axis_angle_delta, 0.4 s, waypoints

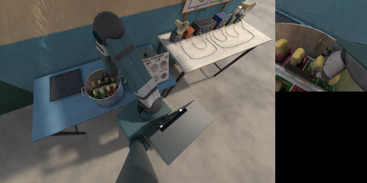R 518 105 166, 5 33 -94, 96 -28 -5, 25, tips 16 19 124, 15 73 125, 6 45 65. Base. Head -36 66. Camera -12 138 890, 33 -24 -91, -59 -81 0

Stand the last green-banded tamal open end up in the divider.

position: 0.0 0.0 -0.4; rotation: 0.86 0.03 0.52 0.2; gripper: 1.1; thumb: 0.0 0.5 -0.1; index: 0.1 -0.5 0.0; middle: 0.0 -0.1 0.0
base: 0.0 0.0 0.0
head: 0.1 0.0
